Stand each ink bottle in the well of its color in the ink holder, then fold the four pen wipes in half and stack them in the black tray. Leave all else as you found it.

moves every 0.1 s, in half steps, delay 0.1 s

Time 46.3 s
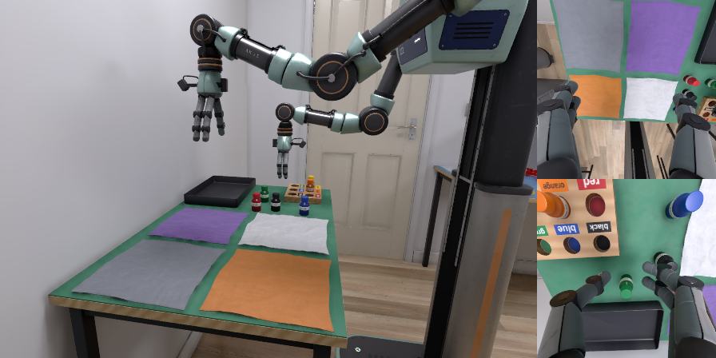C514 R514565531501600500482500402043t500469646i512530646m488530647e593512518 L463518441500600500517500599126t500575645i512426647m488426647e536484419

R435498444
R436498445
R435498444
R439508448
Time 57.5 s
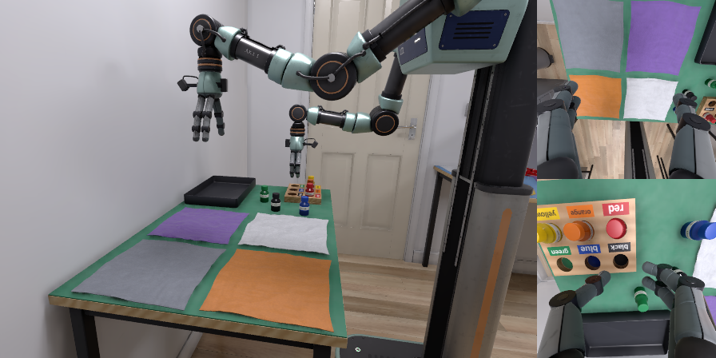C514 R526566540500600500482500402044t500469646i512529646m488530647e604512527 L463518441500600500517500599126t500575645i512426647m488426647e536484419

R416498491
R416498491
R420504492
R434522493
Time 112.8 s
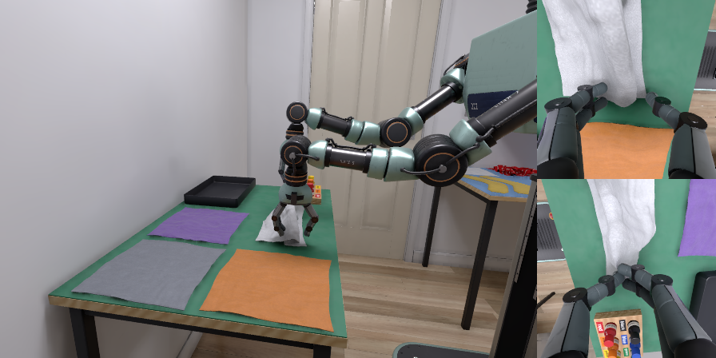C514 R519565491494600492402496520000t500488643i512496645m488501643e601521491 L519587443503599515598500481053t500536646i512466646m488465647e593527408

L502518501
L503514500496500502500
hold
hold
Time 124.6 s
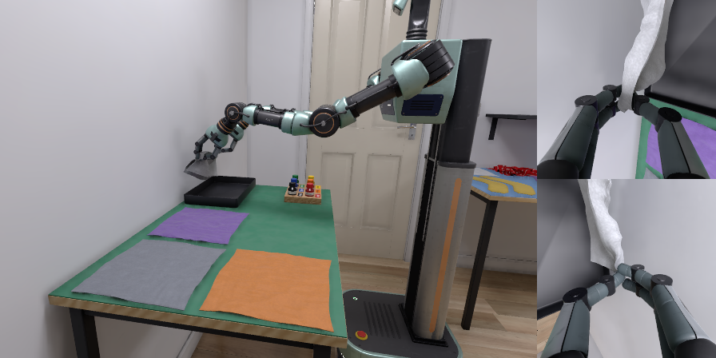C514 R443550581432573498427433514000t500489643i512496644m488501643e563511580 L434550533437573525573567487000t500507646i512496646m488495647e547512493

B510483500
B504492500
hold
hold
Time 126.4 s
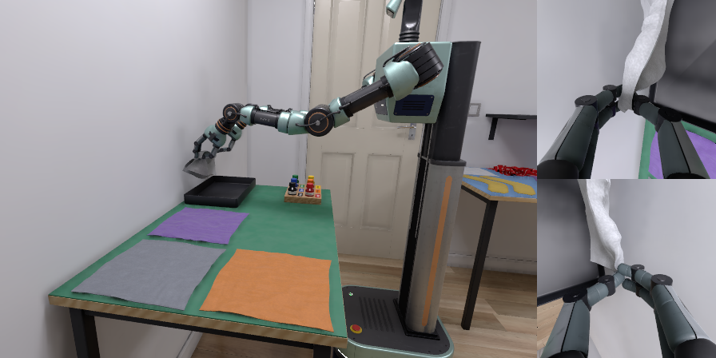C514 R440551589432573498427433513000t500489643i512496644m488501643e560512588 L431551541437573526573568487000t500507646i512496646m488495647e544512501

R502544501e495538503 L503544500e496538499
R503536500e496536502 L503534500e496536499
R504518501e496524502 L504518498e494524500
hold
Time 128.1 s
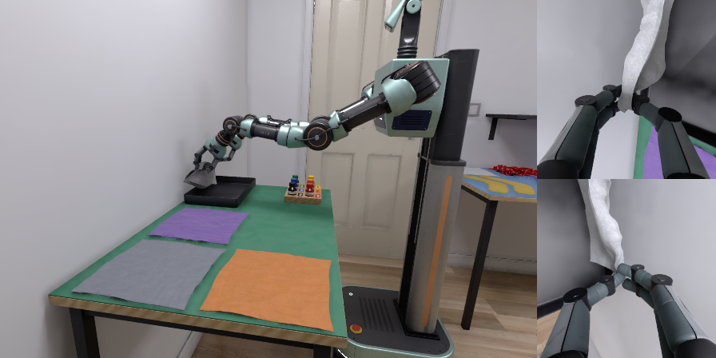C514 R440562590432573498427433513000t500489643i512496644m488501643e560523588 L431562541437573526572568487000t500507646i512496646m488495647e544523501

R497498497502500507500 L500514497500500506500
R496496499501500508500 L498520496501500508500
R497500497501500508500 L498526496502500510500
R496500499502500507500 L498526496502500510500
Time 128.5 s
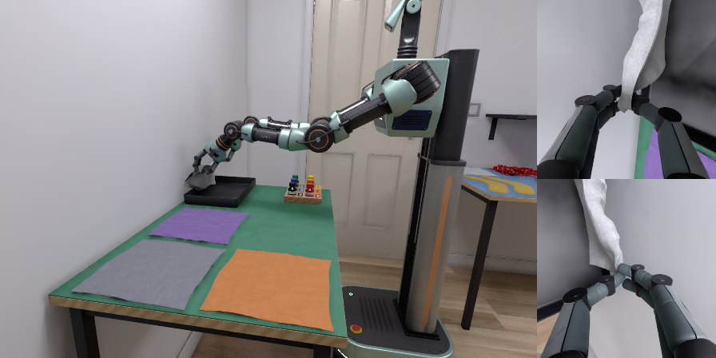C514 R438562589429570498430429513000t500489643i512496644m488501643e560524588 L430566541433570526569571487000t500507646i512496646m488495647e545525501

R500502497502500504500 L500524497502500507500
R501502498502500504500 L503524497502500504500
R506504500 L505518497
R508504499500500497500 L507514495500500500500
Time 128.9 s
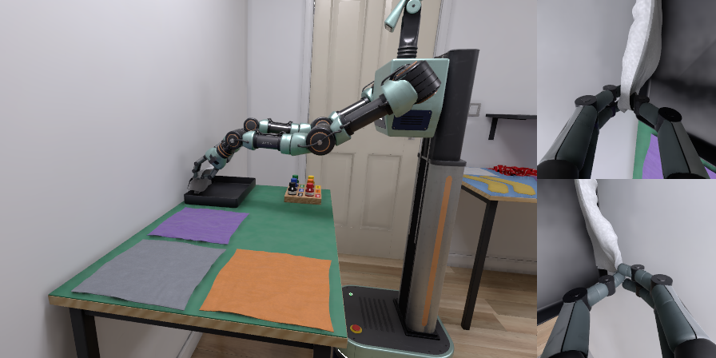C514 R437563589426568499433427512000t500489643i512496644m488501643e560524588 L429571541430566527566574488000t500507646i512496646m488495647e546527500

R514504499498500493500 L511510496498500496500
R520506496498500490500 L514510496498500493500
R525510495496500486500 L517510496497500492500
R526510494497500485500 L520508496498500490500
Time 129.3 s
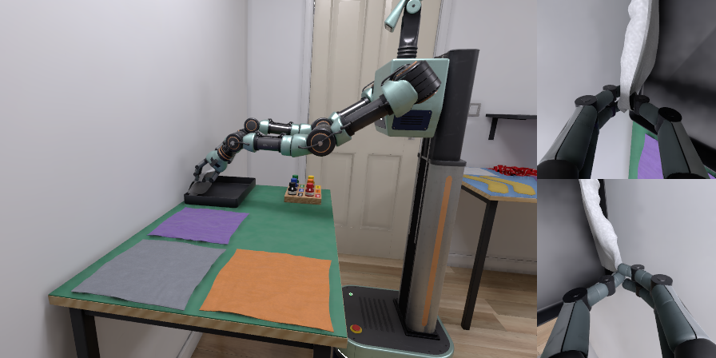C514 R440565588430572498429431513000t500489643i512496644m488501643e561525587 L431574540433569526569572488000t500507646i512496646m488495647e546528500

R527512497497500485500 L521510497498500490500
R528516495496500483500 L521512497499500492500
R531518495496500480500 L522516496498500490500
R534520495497500479500 L522516496499500489500
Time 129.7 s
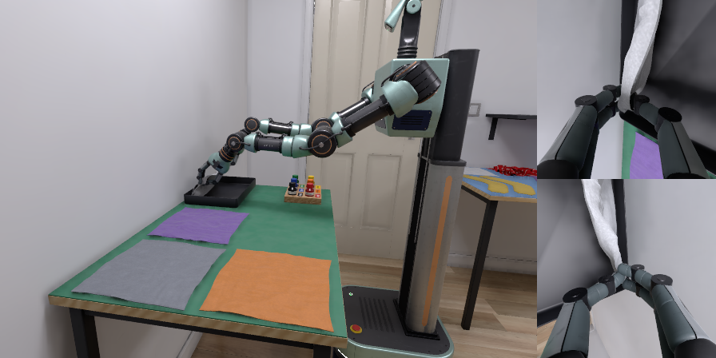C514 R445569588439579497421440514000t500489643i512496645m488501643e561525587 L435577539437574525573567487000t500507646i512496646m488495647e547529500

R535524493497500479500 L522514496499500489500
R535526493496500480500 L524516494498500490500
R532526493496500480500 L522514496498500490500
R532526496496500480500 L522514496498500490500
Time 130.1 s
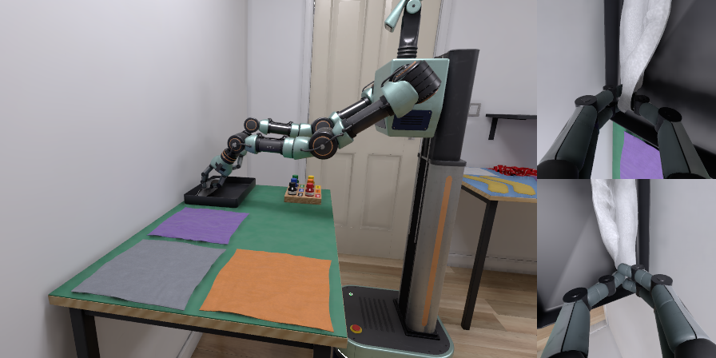C514 R452574586451587495414452516000t500489643i512496645m488501643e561525587 L439581538443578524578561486000t500507646i512496646m488495647e548530499

R531526495497500482500 L521514497498500490500
R531526495496500483500 L520514496498500490500
R529524494496500483500 L520512496499500492500
R528522495497500485500 L520510496498500493500
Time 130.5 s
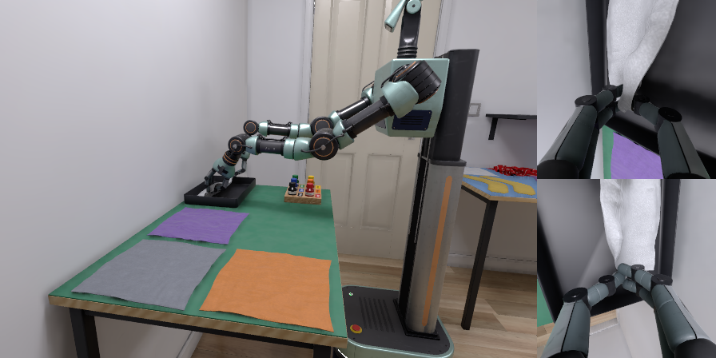C514 R458581585463592492408464517000t500489643i512496645m488501643e560524588 L443585538449583523582555485000t500507646i512496646m488495647e549531499

R525518495498500487500 L518510497498500493500
R525518495499500489500 L515506497500500494500
R521516497498500490500 L513508498500500494500
R518514497498500493500 L511506496498500496500
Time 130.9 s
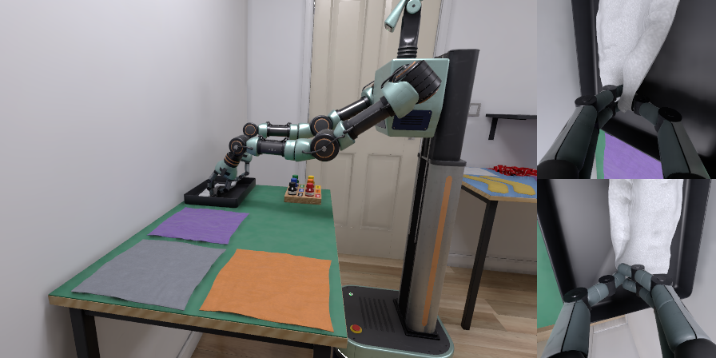C514 R462585585471595491405472517000t500489643i512496645m488501643e559522588 L446587537452585523584552485000t500507646i512496646m488495647e550532499

R515510497498500493500 L510504498498500496500
R517510496498500493500 L510504498498500496500
R513506498m500488494 L508502499500500497500
R511506499500500497500 L507500498500500497500
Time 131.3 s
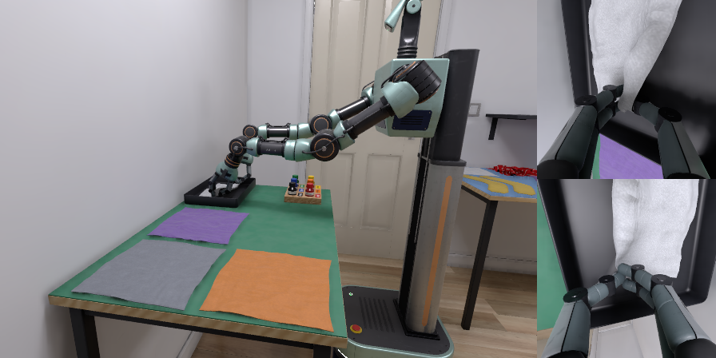C514 R465588584476597490404478518000t500489643i512497645m488501643e559521589 L447589537455587522586548484000t500507646i512496646m488495647e550532499

L507500498
R506498500
hold
hold
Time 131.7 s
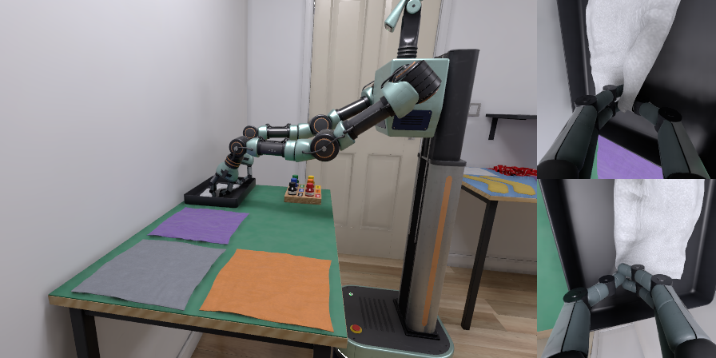C514 R466589584477597490404479518000t500489643i512496645m488501643e559522589 L448589537456587522587547484000t500507646i512496646m488495647e550532499

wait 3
R507496498
hold
hold
R503498500
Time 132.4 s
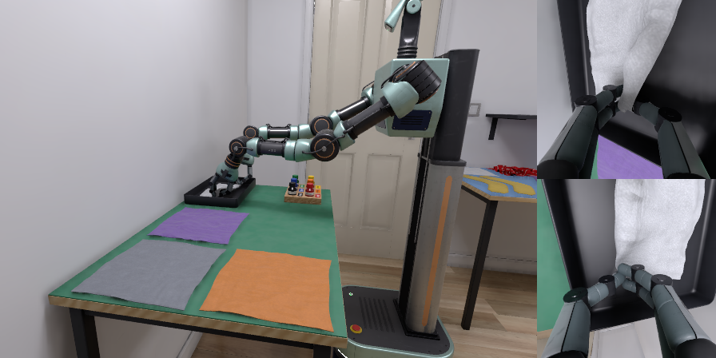C514 R466589584477597490404479518000t500489643i512496645m488501643e559523588 L448589537456587522587547484000t500507646i512496646m488495647e550532499

hold
Rm500489494 Lt500475485i500519490
Rt500511495i500494495m500496497 Lt500485491i500509494m500510494
Rt500498500i500512500m500510501 L503496500t500506498i500490499m500491499
Rt500489503i500518501m500520503 Lt500521500i500478500m500481500
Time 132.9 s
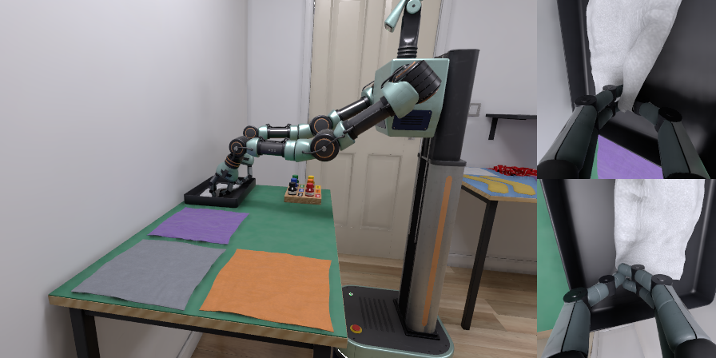C514 R466589584477597490404479518000t500490643i512497645m488502643e559522589 L448589537456587522587547484000t500507645i512496646m488495646e550532499

R504496498t500486503i500524502m500521503 Lt500525501i500474501m500477501
Ri500519502m500514502 Lt500519501i500481501m500480501
Rt500495501i500510501m500506501 Lt500508500i500491500m500490500
Rt500499500 Lt500505500
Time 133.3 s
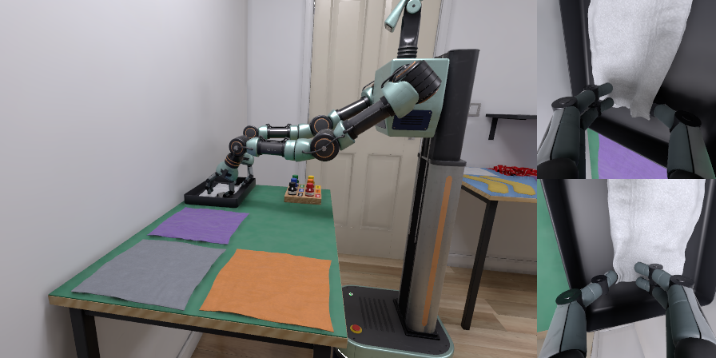C514 R466589584477597490404479518025t500478645i512519646m488521646e559522588 L448589537456587522587548485036t500527645i512473647m488475647e550532499

Lt500505500
Lt500505501
R504496501 Lt500505501
L504498498t500505501
Lt500505501
R503496500 Lt500505501
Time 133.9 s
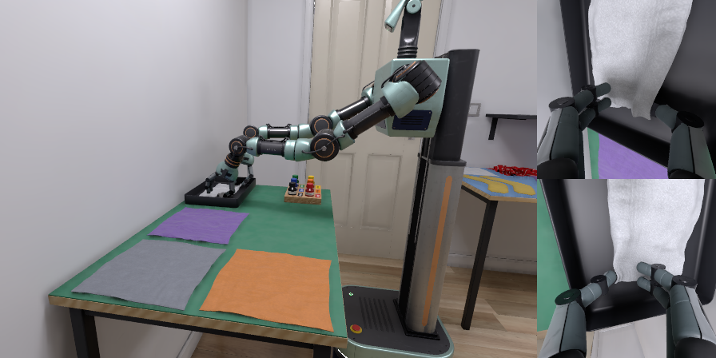C514 R466589584477597490404479518028t500477645i512522647m488522647e559522588 L448589537456587522587548484042t500529645i512471646m488471646e550532499

hold
L503498500
R504496498 Lt500504501
L503498500
R504494498
R504494501 L504496498t500503501
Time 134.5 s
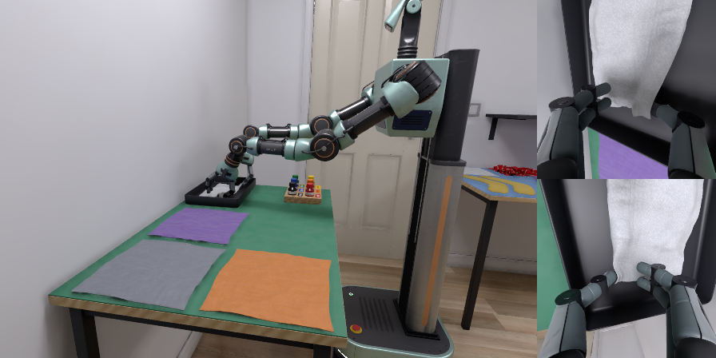C514 R466588584477597490404479518028t500477645i512522647m488522647e559523588 L448588537456587522587547484043t500531645i512471646m488471646e550532499

R504490501 L507492498
R504486501 L511486496500500500500t500502501
R504480501 L514480496t500499500
R506472500 L515474495t500497499
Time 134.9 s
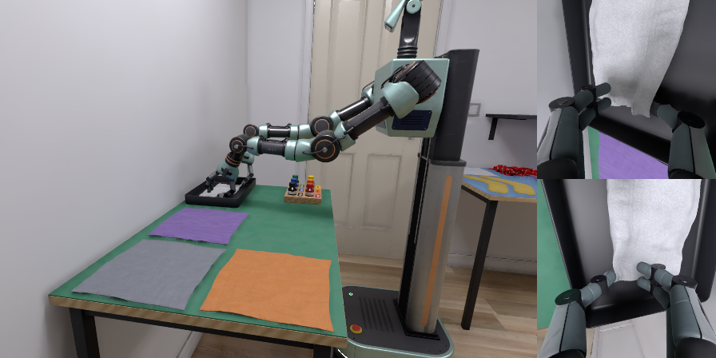C514 R466587584477597490404479518028t500477645i512522647m488522647e560523588 L448588537456587522587547484045t500533646i512471646m488471646e551533499

R507468501 L518470494500500497500
R507462501 L519466493
R507462501 L519462493500500494500
R507458501502498501500 L521462494498500490500
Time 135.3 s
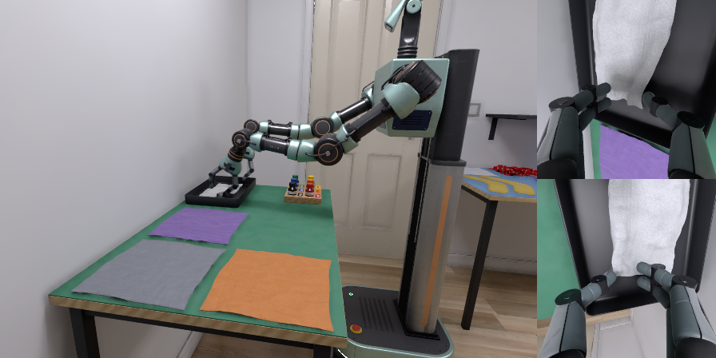C514 R467581584477597490404479518028t500477645i512522647m488522647e561525588 L452582535457588522587546484043t500531645i512471646m488471646e553536499

R507456501 L521458494498500487500
R507458501502500504500 L519456493496500486500
R506458502502502504500 L518452492495500485500
R506462502505502504500 L515456495493500483500
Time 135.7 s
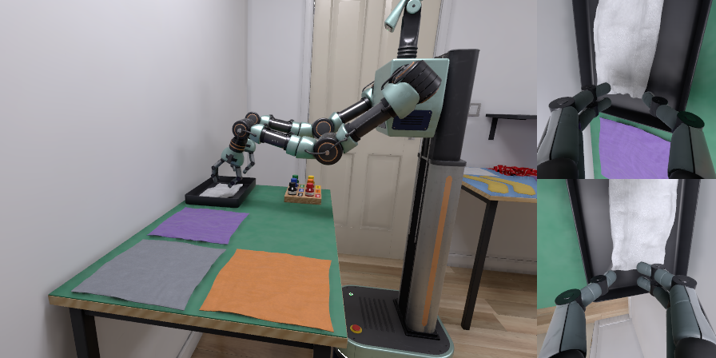C514 R468573584475596491404477517028t500477645i512522647m488522647e562526587 L456574534465591520591539484043t500531645i512471646m488471646e552535500

R504466501 L514462496493498483500
R506476500504500501500 L510470498493498486500
R503484500504500501500 L507480498495500490500
R504492498 L506488500
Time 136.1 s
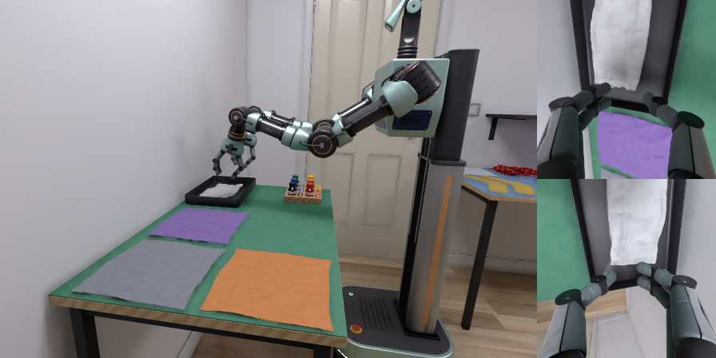C514 R468566585473596493405475517028t500477645i512522647m488522647e562526586 L459566533475595516595528483043t500531645i512471646m488471646e548529501

R503494500
hold
hold
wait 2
R502498501 L501500498
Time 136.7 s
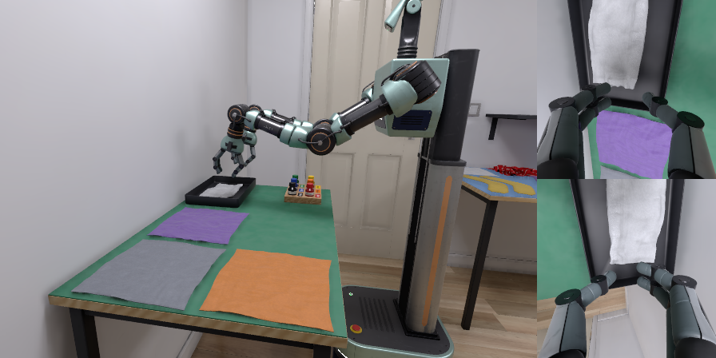C514 R468565585473596494405475517028t500477645i512522647m488522647e562526585 L459565533477596515595526482043t500531645i512471646m488471646e547527501

hold
hold
hold
B500503500
B502510500
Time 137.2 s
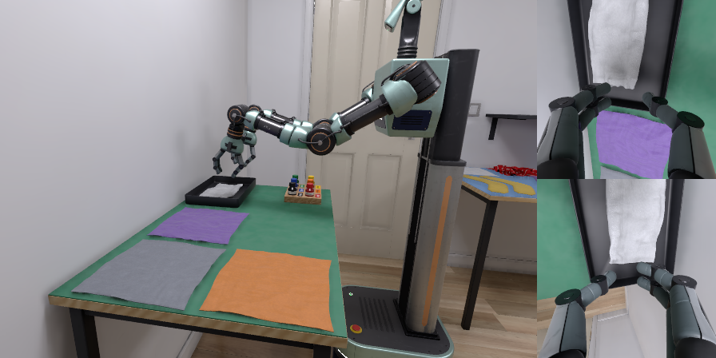C514 R468565585473596494405475517028t500477645i512522647m488522647e562526585 L459565533477596515595526482043t500531645i512471646m488471646e547527501

B504521500
B507532500
B508543501
B510551501
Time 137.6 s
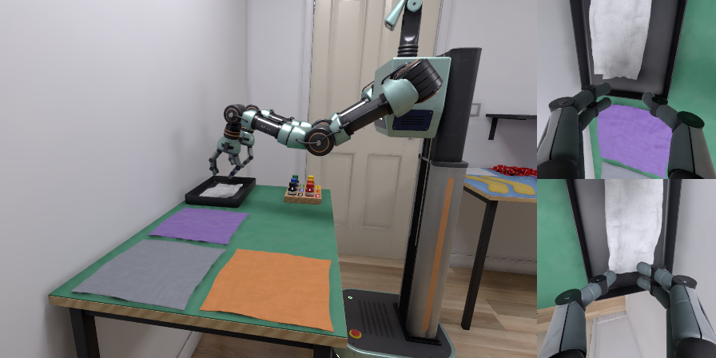C514 R466565579473596494405474517028t500477645i512522647m488522647e559526578 L456565527477596514595526482043t500531645i512471646m488471646e544527494

B511558501
B513564500
B514567500
B514569501
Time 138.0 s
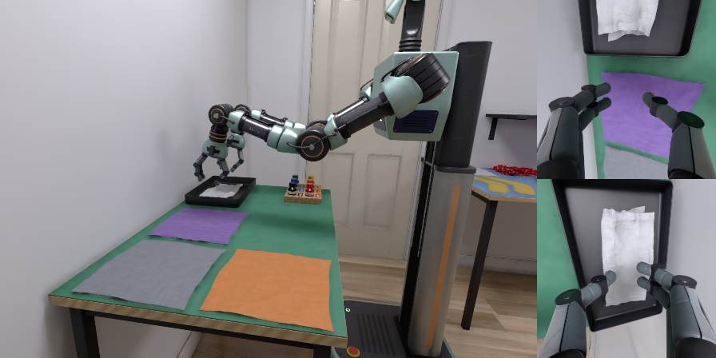C514 R456565553473596494405474517028t500477645i512522647m488522647e550526556 L446565501477596515595526483043t500531645i512471646m488471646e536527472

B514569501
B513566501
B513563501
B512557501
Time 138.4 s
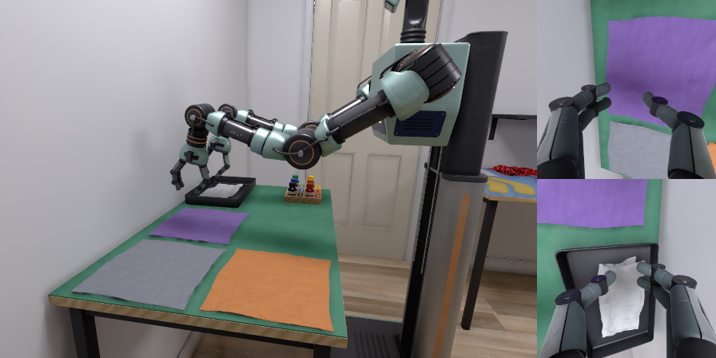C514 R444565525473596494405475516028t500477645i512522647m488522647e540526529 L435565473477596515595526483043t500531645i512471646m488471646e525527445

R503498503499500502500 B511551501
B508541500
B506531500
B504521500
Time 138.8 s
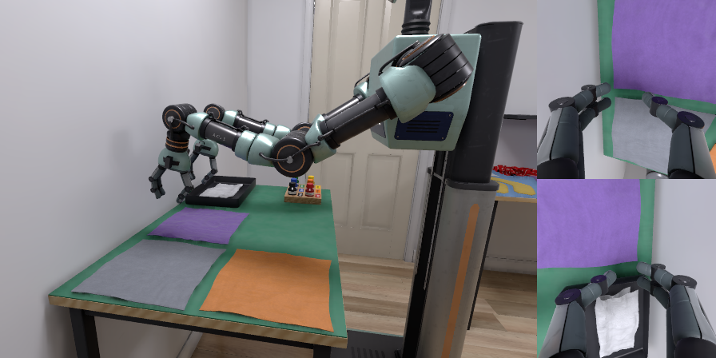C514 R437565507473596494405474516028t500477645i512522647m488522647e532526508 L428566455477596515595525483043t500531645i512471646m488471646e517527424

B502510500
hold
hold
hold
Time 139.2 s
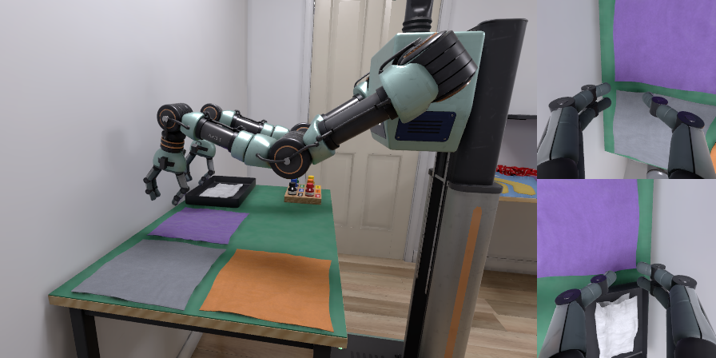C514 R436565502473596494405474516028t500477645i512522647m488522647e529527503 L427565450477596515595526483043t500531645i512471646m488471646e515527419

hold
hold
R507502498501500498500t500493500i500507500m500507500 L507502498498500499500t500503500i500496500m500496500
R510506501500500497500t500489500i500511500m500511500 L510506501
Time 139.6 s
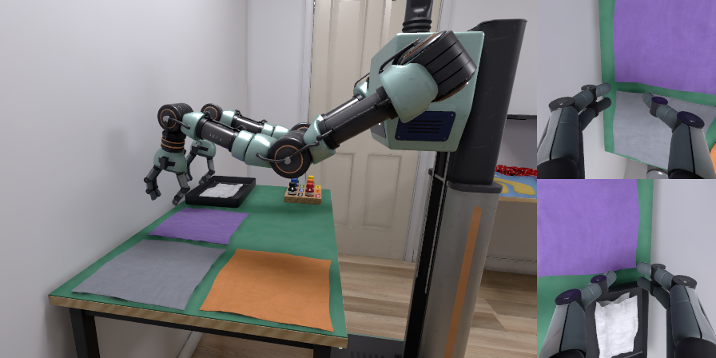C514 R436565502473596494405474516028t500477645i512522647m488522647e530526503 L427565450477596515595526483043t500531645i512471646m488471646e515527419

R517512502500502494500 L517512502498500496500t500503500
R523518501501502493500 L520518501495500493500
R527524499504502490500 L526524501495500490500
R528526498504500490500 L528528501494500489500
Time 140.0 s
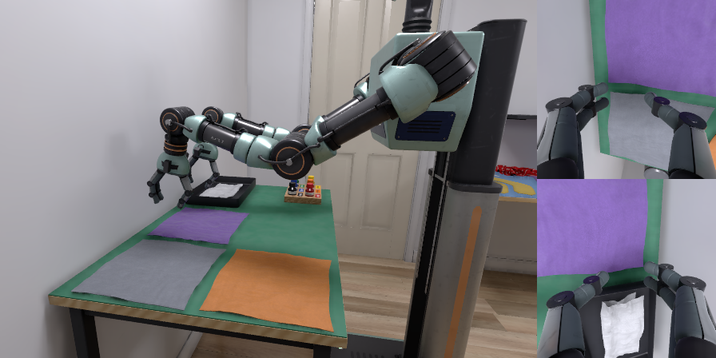C514 R439569502477597495404478517049t500466645i512532647m488533647e530528503 L430569451480597512596522482049t500534645i512467646m488467646e516528420

R531530498503500487500 L530530499494500489500
R533530499502502489500 L531528501492500491500
R533528499502502489500 L531530501492500491500
R533530499503502487500 L528532501494500489500
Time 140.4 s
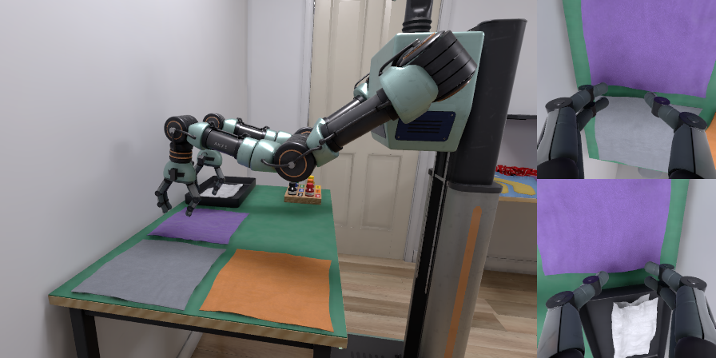C514 R445575502485599497403486518050t500466645i512533647m488533647e532530502 L436575451488599508597513482050t500534645i512467646m488467646e518530421

R528532498503502487500 L527534499494500489500
R524534500502502489500 L523534498495500490500
R521538500502502489500 L518536500494502489500
R516538500502502489500 L513536500494502492500
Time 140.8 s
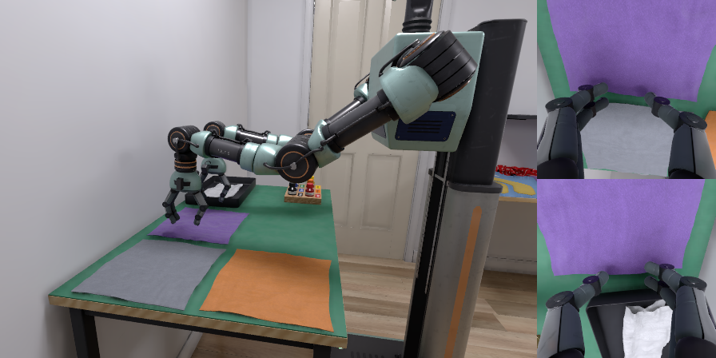C514 R451583502494600499402494519050t500466645i512533647m488533647e534532501 L441583450495600503598505481050t500534645i512467646m488467646e519531422

R510534498502502491500 L510532501495500493500
R506528500 L508530499
R504520501500500497500 L504518498
R504514501 L503514500500500500500
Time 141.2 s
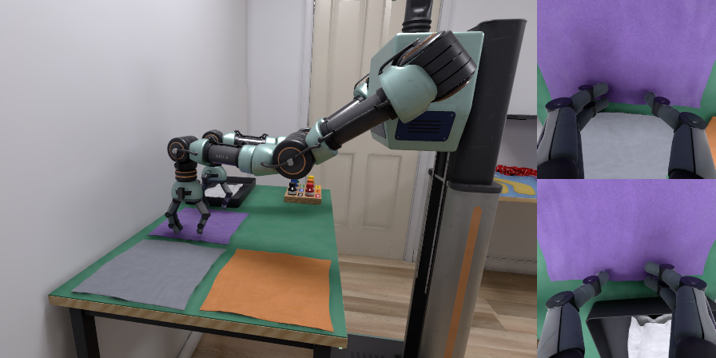C514 R452590502499600500402499520050t500466645i512533647m488533647e533531502 L442590451500600500598500481050t500534645i512467646m488467646e517528422

R503506500
hold
hold
hold
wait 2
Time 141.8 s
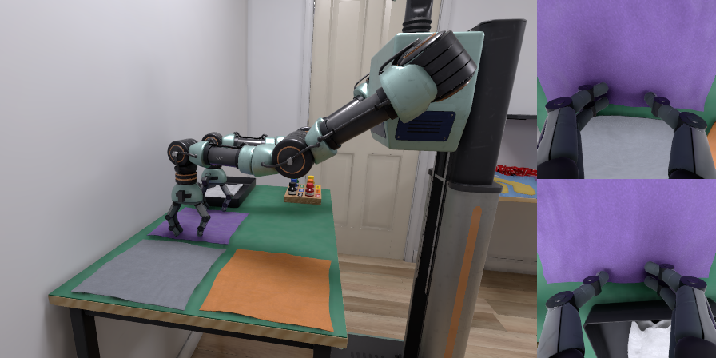C514 R452591502500600500402500519050t500466645i512533647m488533647e532530502 L442591451500600500598500481050t500534645i512467646m488467646e517528422

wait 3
R504500498 L506500500
R504504498 L506504500
R504508495502500501500 L506508500
R504510498 L504508501
R504508498 L506506500
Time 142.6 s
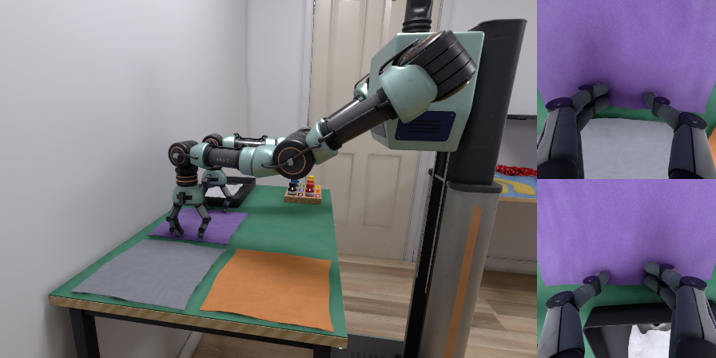C514 R452593502500600501402500519050t500466645i512533647m488533647e532530502 L442593451500600500598500481050t500534645i512467646m488467646e517528422

R504510498 L506508500498500499500
R504508498
hold
Ri500501500 Lm500500501
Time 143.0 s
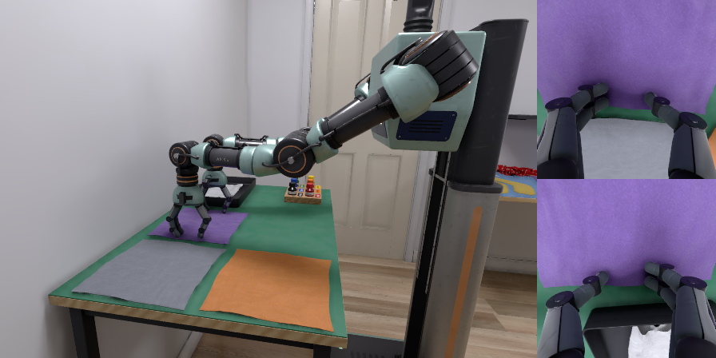C514 R452593502499600501402499520050t500466645i512533646m488533646e532530502 L442593451499600500598501481050t500534645i512467646m488467646e517528422

Lt500501501i500500501
Rt500500501
Rm500500501
Ri500501501 Lm500499501
hold
R504508498498500499500t500499500
Rt500505500i500495500m500495500 L506508500t500495500i500505500m500505500
hold
Ri500495500m500495500 Lt500494500i500506500m500505500
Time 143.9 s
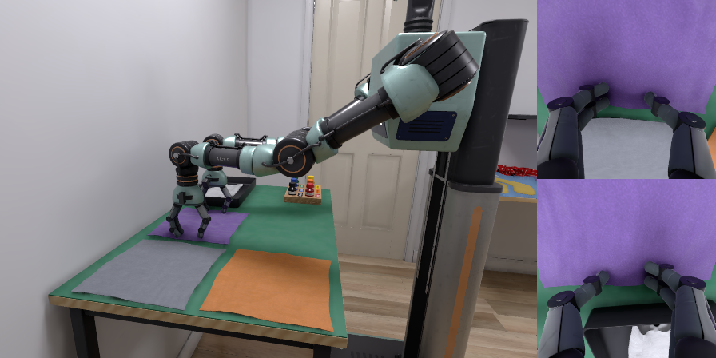C514 R452593502499600501402499520049t500467646i512532647m488533647e532530502 L442593451499600500598501481049t500534646i512468647m488468647e517528422

Rt500506500i500494500m500495500 Lt500499500i500506500m500506500
Ri500494500 L506506500i500506500m500502500
R506506500t500506500m500494500 Li500506500m500501500
Rt500507499i500494499 L506508500i500506499
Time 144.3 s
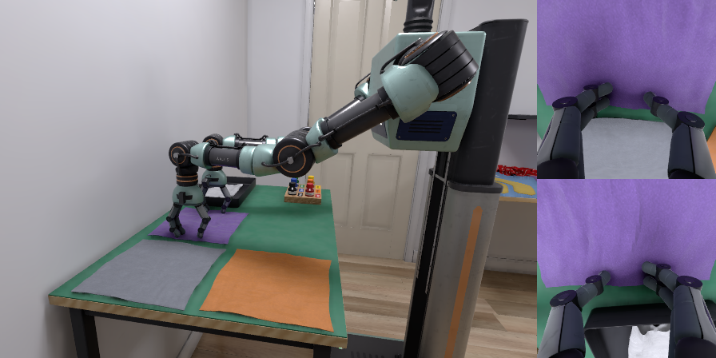C514 R452593502499600501402499520044t500469646i512529647m488531647e532530502 L442593451499600500598501481045t500533646i512473647m488468647e517528422

R506508500t500507499i500494499m500494499 Lt500499499i500507499
Rt500507499i500494499
Rt500506500i500495500m500499500 Lt500493499i500505499m500505499
Ri500496500 L507506498t500484496i500512496m500512497
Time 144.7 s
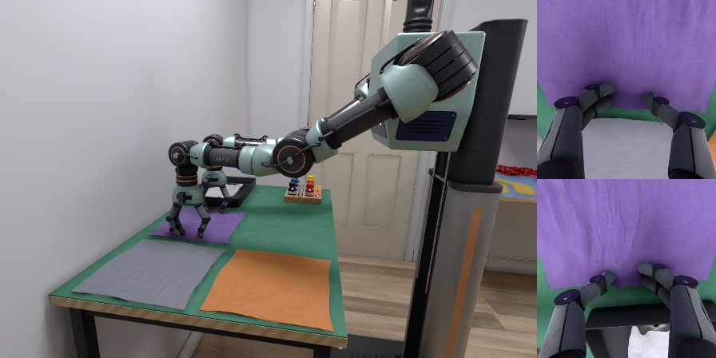C514 R452593502499600501402499520034t500475646i512523646m488530647e532530502 L442593451499600500598501481044t500533645i512475647m488469647e517528422

Rt500506500i500496500 Lt500475492i500519494m500520495
Rt500506499i500495500m500499500 L507506498t500476491i500521493m500520494
Rt500507499m500499500 L504504498t500482494i500516495m500517496
R503506500t500507499i500496500 Lt500490497i500512497m500511497
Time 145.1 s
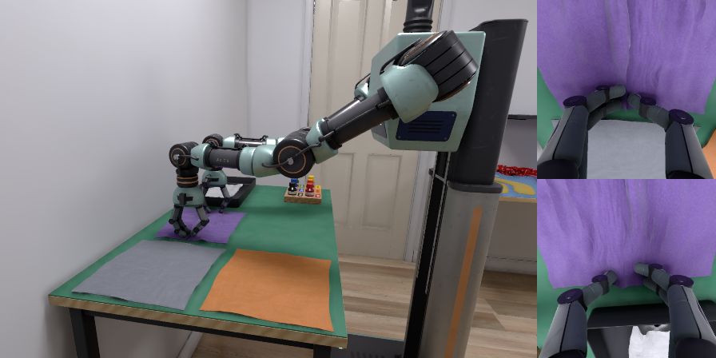C514 R452593502499600500402499520029t500478646i512518646m488532647e532530502 L443594451500600500598500481000t500508638i512493641m488488642e517528422

Rt500506500i500495500 L501500498t500514508i500490505m500495505
Rt500505500 L503504500m500495505
Rt500505500i500495500 Lm500496504
Rt500506500i500495500 L504508498m500499503
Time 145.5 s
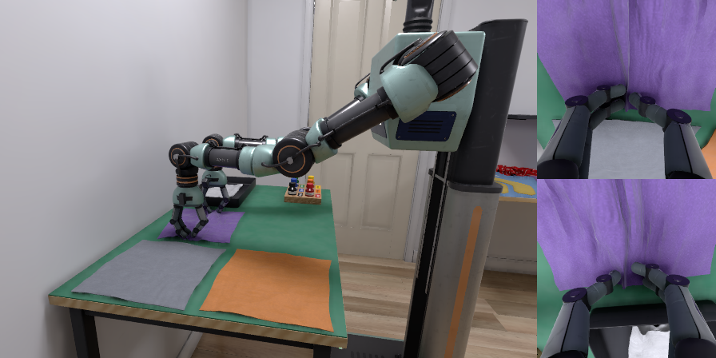C514 R452593502499600500402499520022t500484646i512515647m488531647e532530502 L442594451500600500598500481004t500512642i512491644m488490644e517528422

R503508500t500506500i500495500m500499500 Lm500500502
Rt500507499i500494500 L504508498m500501502
Rt500508499i500494500 Lm500501502
R499508502t500508499i500494500 Lm500502501
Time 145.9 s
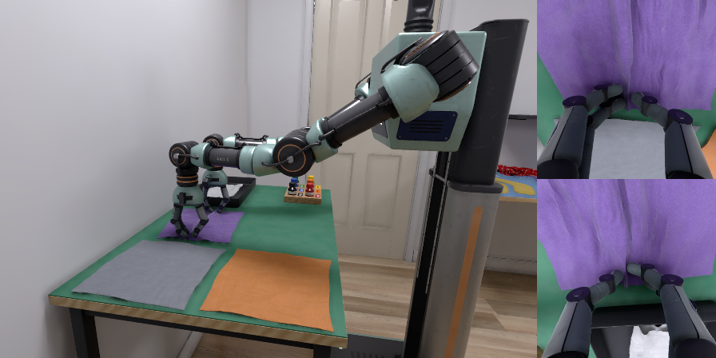C514 R453593501500600500402500520016t500487647i512508647m488532647e532530502 L442593451499600500598500481010t500516644i512486645m488491646e516527422

Rt500507499i500494500 Lm500503501
R502506501t500507499i500494499 Lm500503501
Rt500507499i500497499 L507508498t500499500i500500501m500501500
Rt500504499m500499500 Lt500489496i500508497m500507496
Rt500512494i500489496m500491499 Lt500480491i500515494m500514493
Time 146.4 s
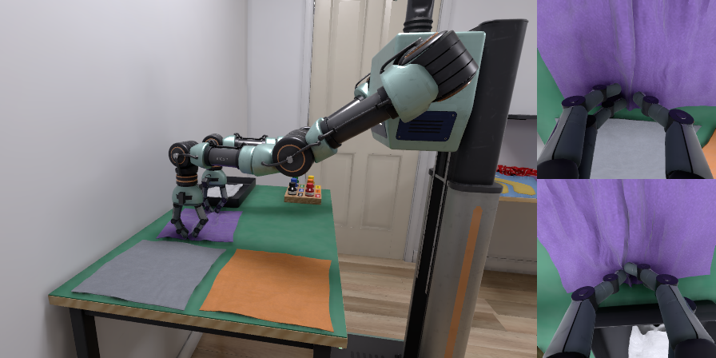C514 R452593502500600500402499520009t500492647i512505648m488530647e532530502 L442593451499600500598501481012t500518645i512485646m488493646e516527422

Rt500521488i500482491m500484496 Lt500478489i500519492m500517491
Rt500527483i500477488m500480494 L504504498t500484492m500514493
Ri500477488m500485495 Li500510496m500515493
L504506498t500485493
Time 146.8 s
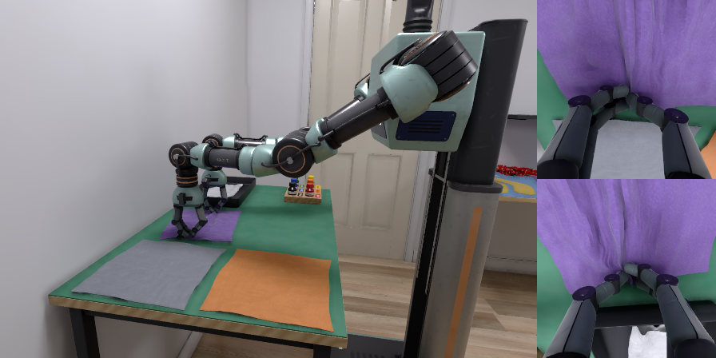C514 R452593502499600500402499520000t500495645i512505647m488517644e532530502 L442594451500600500598500481000t500508641i512495642m488497644e517528422

Ri500476488m500496499
Rt500525485 Lt500485492
Li500509496m500516493
R504508501m500497499 Lt500484492
Ri500475488
L504508498i500510496
